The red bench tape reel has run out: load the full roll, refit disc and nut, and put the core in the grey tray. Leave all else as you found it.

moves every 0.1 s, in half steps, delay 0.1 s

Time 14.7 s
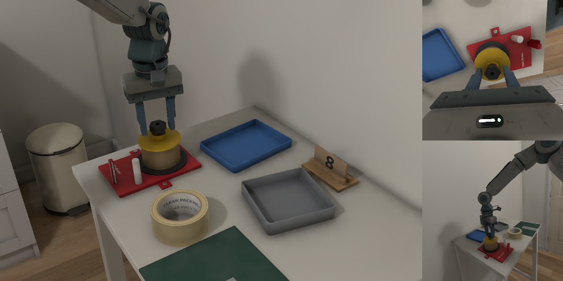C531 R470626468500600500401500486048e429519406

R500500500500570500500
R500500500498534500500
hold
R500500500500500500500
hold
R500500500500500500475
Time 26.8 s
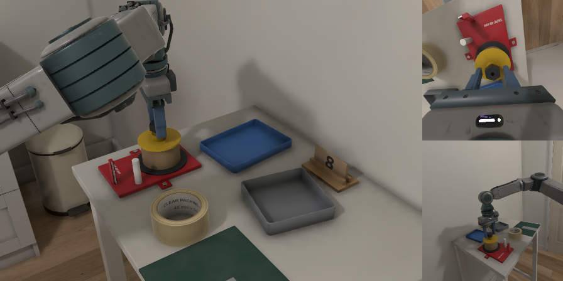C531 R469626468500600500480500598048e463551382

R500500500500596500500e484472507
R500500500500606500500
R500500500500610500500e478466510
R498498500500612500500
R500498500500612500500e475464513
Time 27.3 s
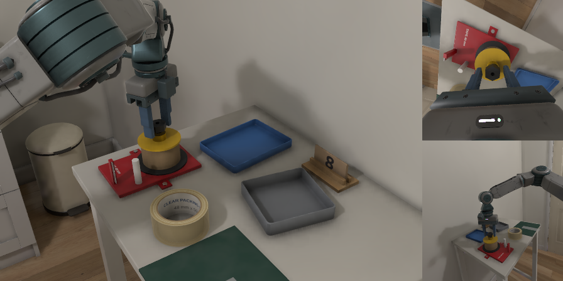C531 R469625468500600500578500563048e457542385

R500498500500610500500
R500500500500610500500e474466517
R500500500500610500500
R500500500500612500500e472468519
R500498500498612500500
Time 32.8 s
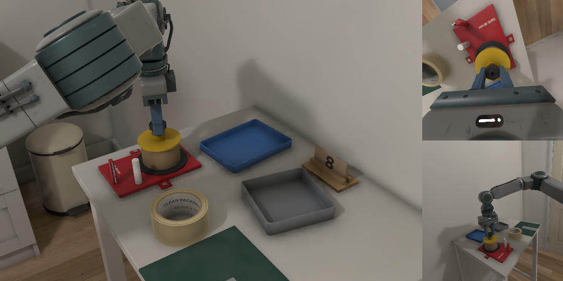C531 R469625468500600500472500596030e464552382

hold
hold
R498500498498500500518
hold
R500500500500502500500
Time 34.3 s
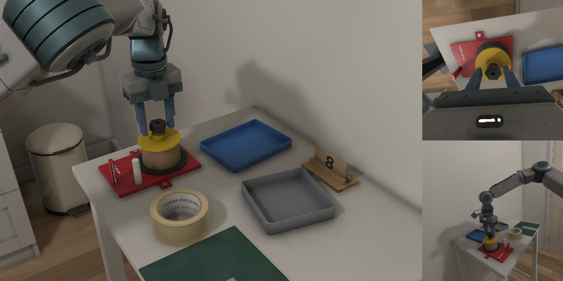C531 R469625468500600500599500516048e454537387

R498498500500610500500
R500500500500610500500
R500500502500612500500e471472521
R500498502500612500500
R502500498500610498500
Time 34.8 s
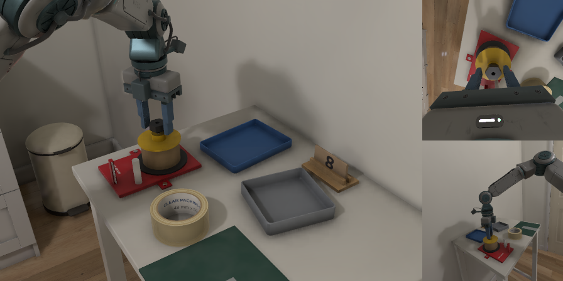C531 R469625468500600500571500429048e446528393

R500500500500610498500e469476520
R498500500500610500500
R500500500500610500500
R500498500500610500500e473480523
R500498500500612500500
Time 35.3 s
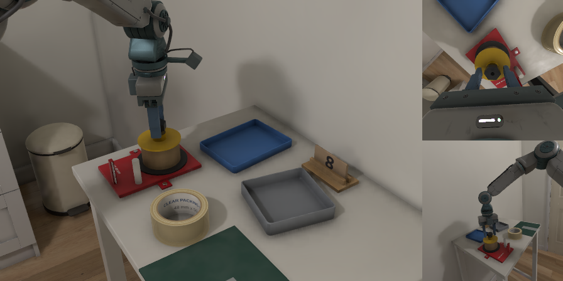C531 R469625468500600500475500403048e437522399

R502500498500612500500
R500500500500610500500e473488521
R498500500498610500500
R500498500498610498500
R500498502500602498500e478492518
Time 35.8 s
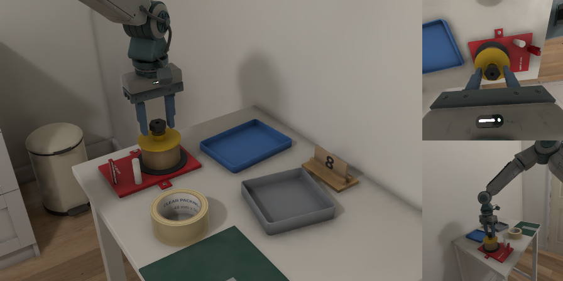C531 R470625468500600499404500473048e429519406

R500500500500590500500
R503500496500560500500
R500500500500526500500
hold
hold
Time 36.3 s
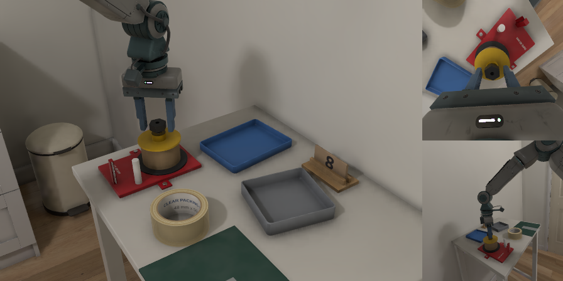C531 R470625468500600500402500520048e427518408

R500500500500498500475
hold
hold
hold
hold
R498500500500476500500
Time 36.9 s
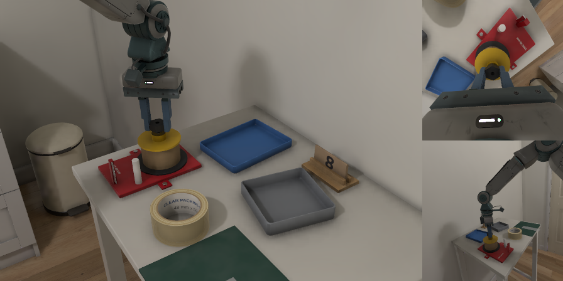C531 R470625468500600500402500519031e427518408

R498500500500440500490
R498500500500412500500e522506480
R500500500500398500500
R500500500500390500500
R500500500500388500500e527512475
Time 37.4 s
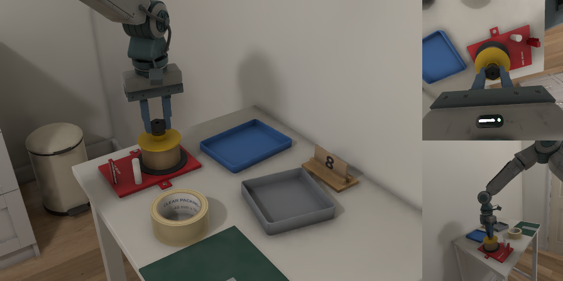C531 R470625468500600500412500452030e432520403

R500500500500390502500
R500500500500390502500
R500500500500388502500e530518473
R500500500500388502500
R500500500500390502500
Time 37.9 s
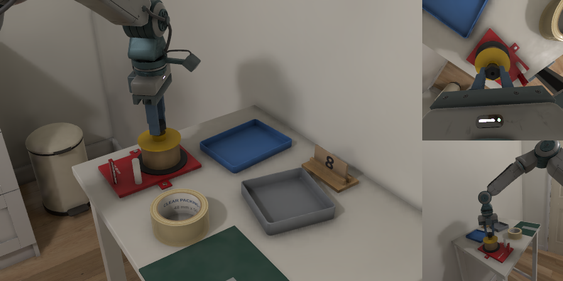C531 R470625468501600500498500400030e440524397

R500500500500390502500e534526474
R500500500500388502500
R500500500500388502500
R500500500500390502500e535532476
R500500500500390502500
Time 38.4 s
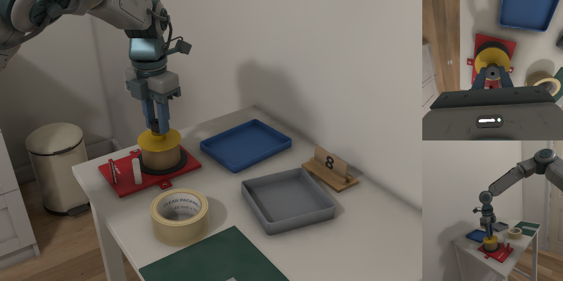C531 R470625468501600500590500457030e448531390

R500500500498388502500e535536480
R500498500498388502500
R500498500498390502500
R498496500498390500500e527536485
R498496500500388500500
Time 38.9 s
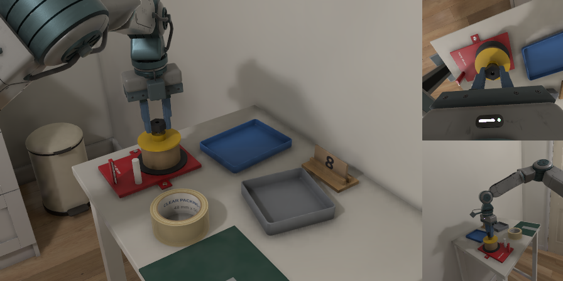C531 R470625468500600500582500557030e456540385

R498494500500388500500
R498494500498398500500e520534490
R498492500498410500500
R500498498500440500500
R500500500500476502500
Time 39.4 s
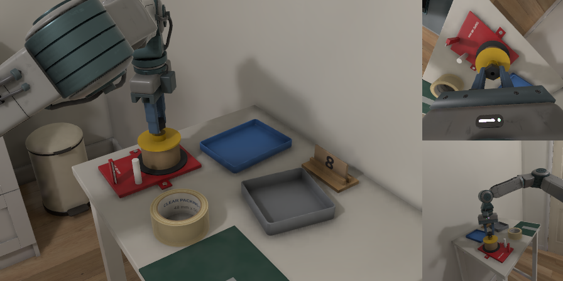C531 R469624468501600500514500599030e461548382

hold
R500500500500500500500
hold
R500492500500506500500
R500480500500514500500
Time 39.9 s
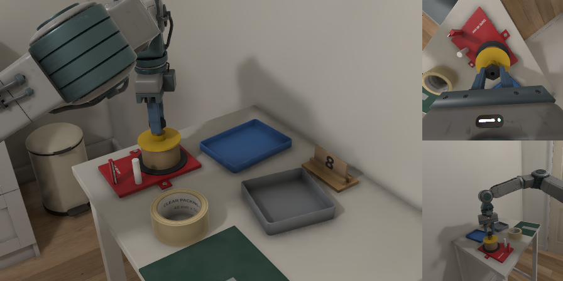C531 R470623468500600500511500599030e461548383

R502470500500522500500
R506464501500530500500
R515470505500534500500e493486505
R525482507500536500500e498496510
R535500511500536500500
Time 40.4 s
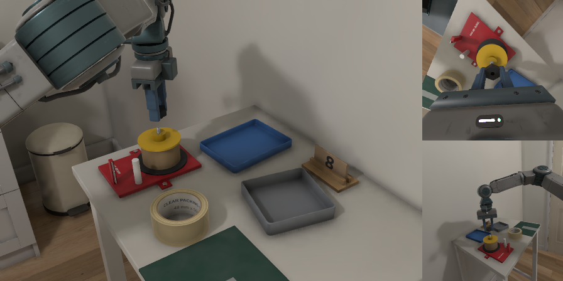C531 R472616468500600500534500594030e459543384

R542512513500536500500
R546518515500536500500
R550520514500536498500
R550522514500536498500
R548522516500536500500
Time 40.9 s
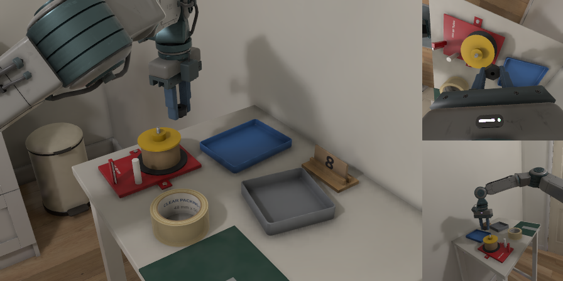C531 R484620472500600500564500577030e460547390

R550522514500538500500e511528525
R550522514500536498500
R548524514500536498500
R544524515500536500500
R538528512500536500500
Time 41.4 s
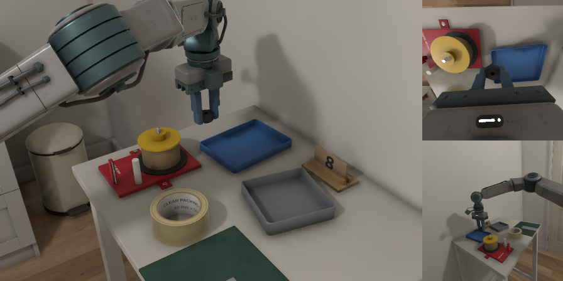C531 R497626476500600499587500550030e462554398

R533534509500536498500
R523538507500536498500
R515542505500534500500
R509536504500528500500e507522505
R504526501500520500500
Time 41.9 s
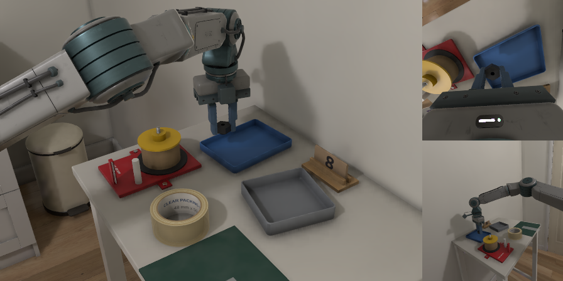C531 R504636478500600499598500519030e464560403

R502516498500512500500
R500506500
hold
hold
R501514496
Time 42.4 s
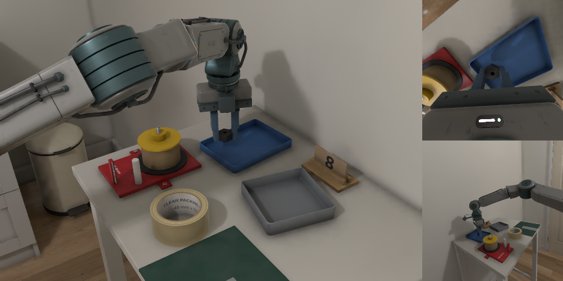C531 R505639478500600499599500512030e464561403

R499528494
R499530494
R500522498
R500512500
hold
